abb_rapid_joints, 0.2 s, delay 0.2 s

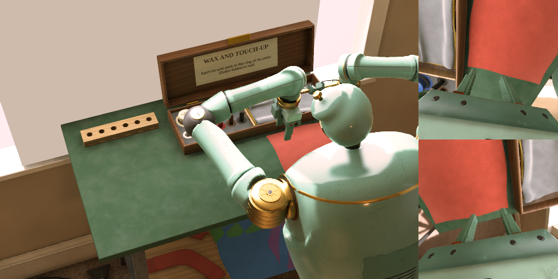R joints 114 43 -76 124 143 -127 39, 469 -157 889, 8 1 -100, 100 -3 8, 52. L joints 117 20 -80 111 140 -124 43, 475 36 889, 7 1 -100, -100 3 -7, 52. Torso joints 129. Base. Camera -755 707 2272, 66 -23 -72, -34 -94 -2
T_ROB_R: MoveAbsJ [114.4,42.7,-75.7,124.3,142.7,-126.6,38.8], vmax, fine, tool0;
T_ROB_R: g_MoveTo 52.1;
T_ROB_L: MoveAbsJ [117.3,19.5,-80.1,110.7,140.0,-124.0,43.3], vmax, fine, tool0;
T_ROB_L: g_MoveTo 52.2;
Set_torso [129.3];
Set_base [0.0,0.0,0.0];

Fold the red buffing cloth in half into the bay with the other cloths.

T_ROB_R: MoveAbsJ [113.5,44.5,-77.3,131.3,143.6,-123.4,42.6], vmax, fine, tool0;
T_ROB_L: MoveAbsJ [115.3,19.4,-80.7,117.0,140.5,-121.8,48.1], vmax, fine, tool0;
Set_torso [130.2];
Set_base [0.0,-0.1,0.0];
